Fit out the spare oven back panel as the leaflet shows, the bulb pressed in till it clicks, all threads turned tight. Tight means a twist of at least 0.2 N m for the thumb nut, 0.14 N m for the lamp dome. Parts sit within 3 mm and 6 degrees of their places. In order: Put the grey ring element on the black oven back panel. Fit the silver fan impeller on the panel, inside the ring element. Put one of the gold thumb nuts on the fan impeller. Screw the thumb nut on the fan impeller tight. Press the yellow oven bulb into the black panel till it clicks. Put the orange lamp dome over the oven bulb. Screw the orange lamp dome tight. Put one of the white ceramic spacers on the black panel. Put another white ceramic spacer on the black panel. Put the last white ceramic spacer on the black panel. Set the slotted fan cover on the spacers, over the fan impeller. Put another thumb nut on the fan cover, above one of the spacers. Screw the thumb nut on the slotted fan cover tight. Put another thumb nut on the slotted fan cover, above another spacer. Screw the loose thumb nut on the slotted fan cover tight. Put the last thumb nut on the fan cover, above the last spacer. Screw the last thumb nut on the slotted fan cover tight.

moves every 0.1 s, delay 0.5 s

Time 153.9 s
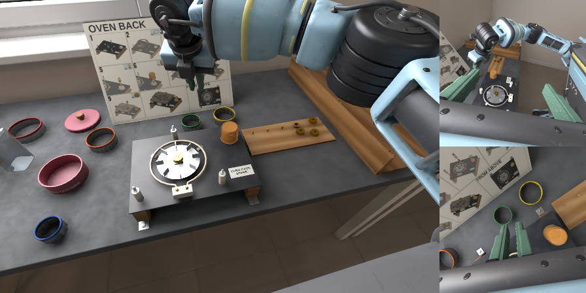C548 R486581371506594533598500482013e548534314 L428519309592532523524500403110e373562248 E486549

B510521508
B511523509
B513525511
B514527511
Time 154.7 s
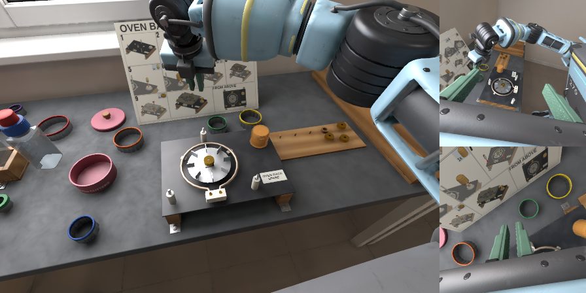C548 R486581371506594533598500482013e548534314 L428519309592532523524500403110e374562248 E486549

B517534514
B518536515
B518537515
B519538515
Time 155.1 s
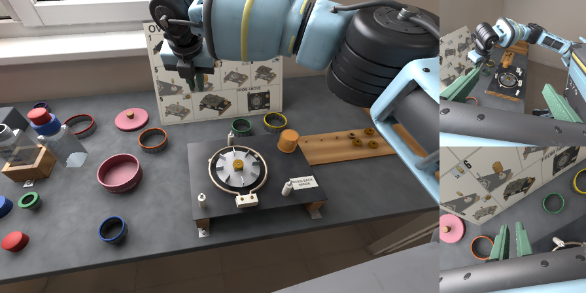C548 R486581371506594533598500482013e548534314 L428519309592532523524500403110e374562248 E486549

B519538516
B519539516
B519540516
B520540516
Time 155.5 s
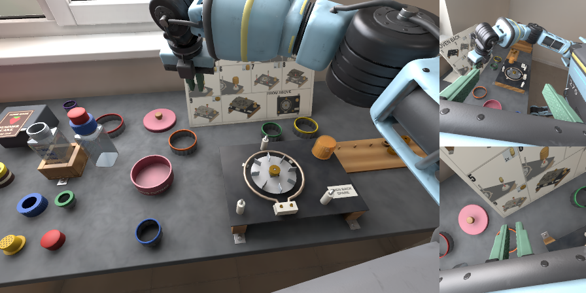C548 R486581371506594533598500482013e545534314 L428519309592532523524500403110e371562248 E486549

B520540516
B520540516
B520539516
B519539516
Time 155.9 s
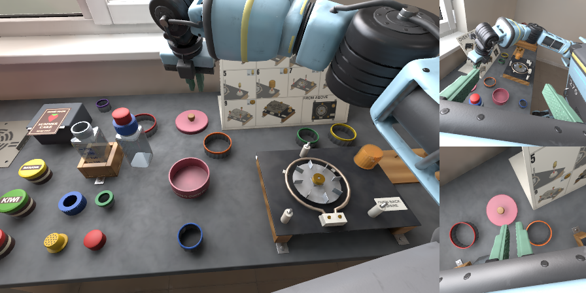C548 R486581371506594533598500482013e548534313 L428519309592532523524500403110e374562248 E486549

B519539516
B519539516
B519538516
B518537515
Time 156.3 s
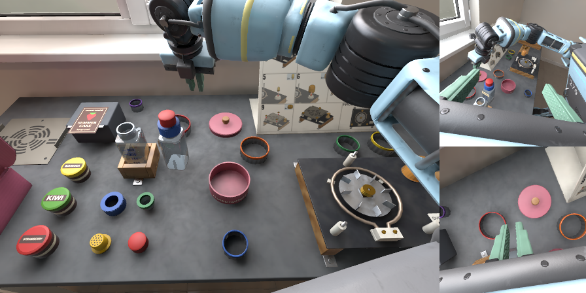C548 R486581371506594533598500482013e548534313 L428520309592532523524500403110e374562248 E486549

B518536515
B517535514
B517533514
B516532513
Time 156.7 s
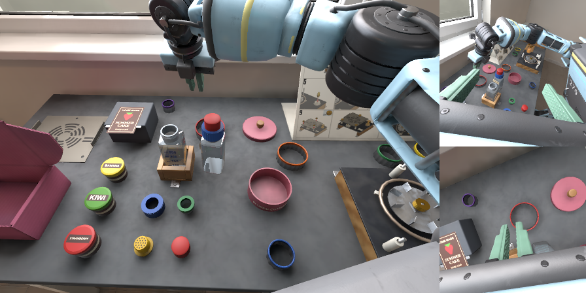C548 R486581371506594533598500482013e545534314 L428519309592532523524500403110e371562248 E486549

B515530512
B514529511
B514527511
B513525511
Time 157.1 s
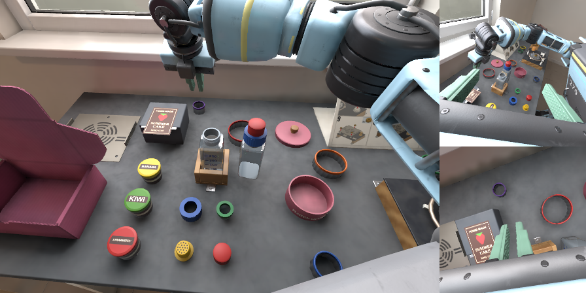C548 R486581371506594533598500482013e546534314 L428519309592532523524500403110e372562248 E486549

B512523510
B510521508
B509519507
B509517507
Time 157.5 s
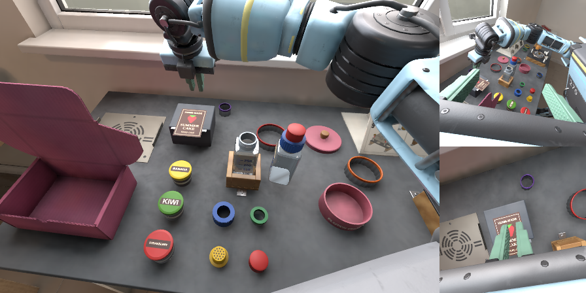C548 R486581371506594533598500482013e549534314 L428520309592532523524500403110e374562248 E486549

B508515506
B506512505
B505510504
B504507503
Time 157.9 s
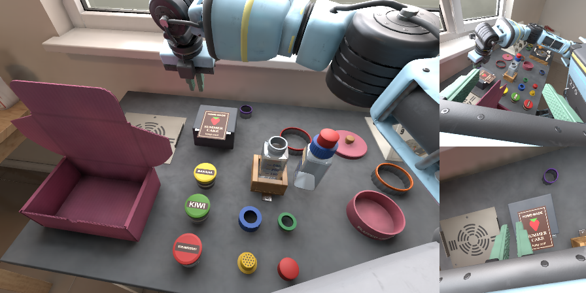C548 R486581371506594533598500482013e549534313 L428520309592532523524500403110e374562248 E486549

B502505502
hold
hold
hold
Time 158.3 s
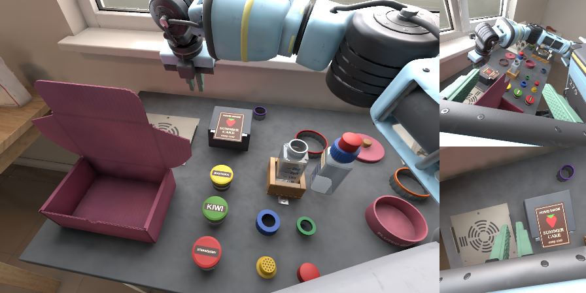C548 R486581371506594533598500482013e549534313 L428520309592532523524500403110e374562248 E486549

hold
hold
hold
hold
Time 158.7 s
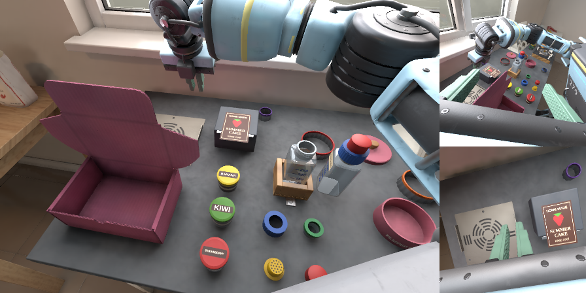C548 R486581371506594533598500482013e549534313 L428520309592532523524500403110e374562248 E486549

hold
R499515497
R497531494
R497544493
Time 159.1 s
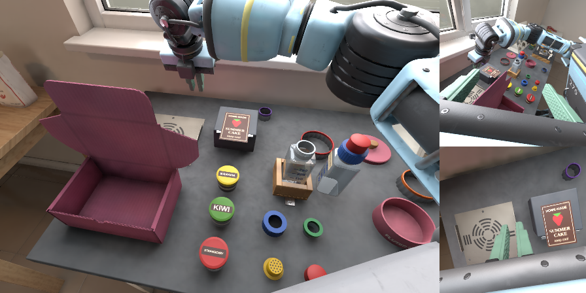C548 R486581371506594533598500482013e549534314 L428520309592532523524500403110e374562248 E486549

R497547492
R498541494
R499529497
R499516498
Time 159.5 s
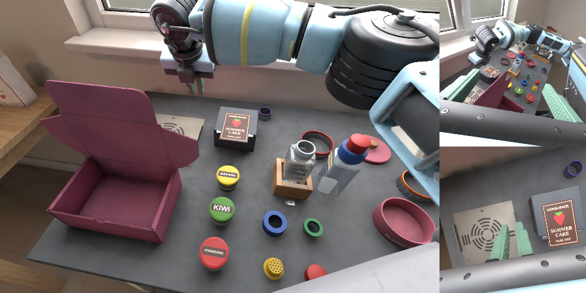C548 R486586370506594533598500482013e549535314 L428519309592532523524500403110e374562248 E486549

hold
hold
hold
hold
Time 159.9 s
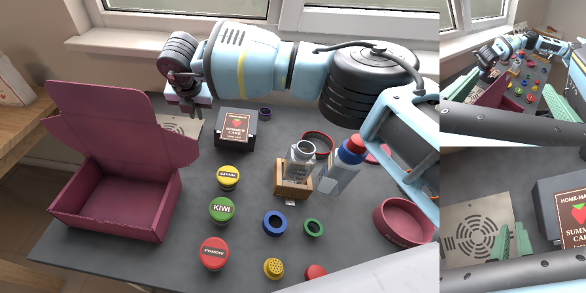C548 R484604367506594533598500482013e549545314 L428519309592532523524500403110e374562248 E486549

R501510501
R501520501
R500522500
R500518500
R500515500
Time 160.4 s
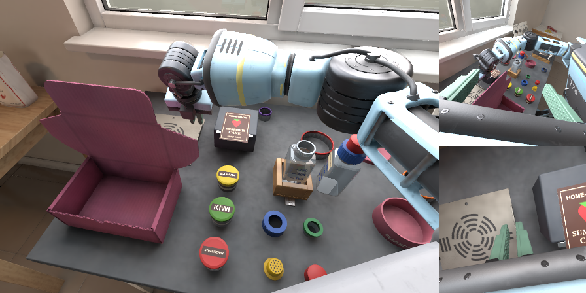C548 R484607367506594533598500482013e549547314 L428519309592532523524500403110e374562248 E486549

R500515500
R500514500
R500512499
R500508499
